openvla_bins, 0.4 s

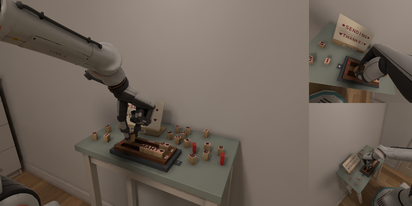R -82 110 734, -6 97 24, 68 -13 72, 6, tips 21 47 177, 22 85 178, 10 64 89, -15 61 79, -31 59 72. Base. Camera 1238, -3 -94 -33

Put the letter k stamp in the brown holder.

145 136 107 121 89 118 0 128 128 128 128 128 128 128 128 128 128 128 128 128 128 128 128 128 128
